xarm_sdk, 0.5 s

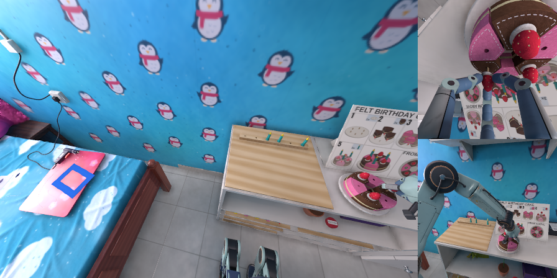R 399 -422 96, 48 -29 -83, 81 52 28, 21, tips 0 -18 146, 16 9 146, -16 9 146. Base. Camera 58 226 615, 63 14 -77, 21 -98 0
arm.set_servo_cartesian([398.8, -421.8, 95.5, 161.1, 28.8, 113.2])
arm.set_gripper_position(126)
arm.move_thumb(0.0, -18.5, 146.4)
arm.move_index(16.1, 9.4, 146.4)
arm.move_middle(-16.2, 9.1, 146.1)
base.move(0.0, 0.0, 0.0)

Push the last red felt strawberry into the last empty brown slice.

arm.set_servo_cartesian([398.7, -421.7, 84.1, 161.1, 28.8, 113.2])
arm.set_gripper_position(36)
arm.move_thumb(0.0, -15.5, 145.3)
arm.move_index(12.1, 7.3, 144.5)
arm.move_middle(-12.8, 7.2, 144.9)
base.move(0.0, 0.2, 0.0)
